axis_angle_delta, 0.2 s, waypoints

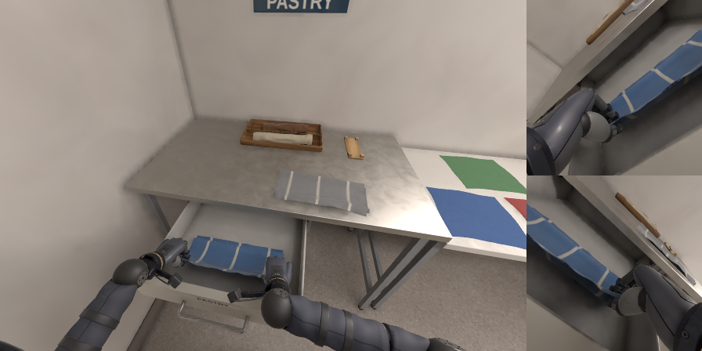R 427 48 779, 19 3 -98, 97 11 19, 0, tips 16 37 125, 23 52 126, 4 52 126, -13 47 122, -28 49 109. L 426 349 779, 19 -2 -98, -98 7 -19, 0, tips 15 -35 125, 20 -50 125, 3 -49 126, -12 -47 122, -28 -88 110. Base. Head 11 40. Camera 133 17 1450, 75 15 -64, 20 -98 0

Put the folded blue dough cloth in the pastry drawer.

right position: -0.4 0.0 -0.4; rotation: -0.20 0.98 0.00 1.0; thumb: 0.3 3.4 -1.5; index: -0.4 -2.0 -0.9; middle: 0.1 -1.0 -0.5; ring: 0.0 0.0 0.0; little: 0.0 0.0 0.0
left position: -0.3 0.1 -0.3; rotation: 0.25 0.97 0.00 1.1; thumb: 0.4 -3.2 -1.5; index: -0.1 1.7 -0.8; middle: 0.2 1.0 -0.5; little: 0.0 -0.1 0.0
head: -0.1 0.0
